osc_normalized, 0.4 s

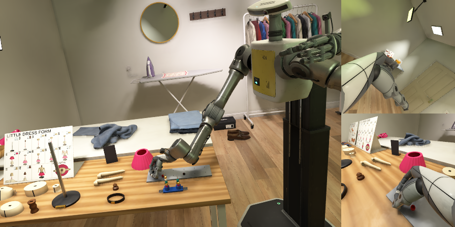R 741 -39 765, 55 15 -82, 27 -96 0, 1, tips 18 38 122, 19 63 124, 7 47 75, -10 44 67. L 329 530 1379, 97 -19 -11, -20 -98 -9, 104, tips 9 10 133, 25 -112 135, 6 -113 135, -11 -113 131. Base. Camera 800 1211 1481, -15 -94 -30, -97 20 -13

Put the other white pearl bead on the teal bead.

[-0.220, 0.243, 0.251, 0.000, 0.003, 0.223, 1.00, 0.000, 0.000, 0.000, 0.000, 0.000, 0.000, 0.000, 0.000, 0.000, 0.000, 0.000, 0.000, 0.000, 0.000, 0.000, 0.000, 0.000, 0.000, -1.00, 0.000, 0.000, 0.000, 0.000, 0.000, 0.000, 0.000, 0.000, 0.000, 0.000, 0.000, 0.000, 0.000, 0.000, 0.000]
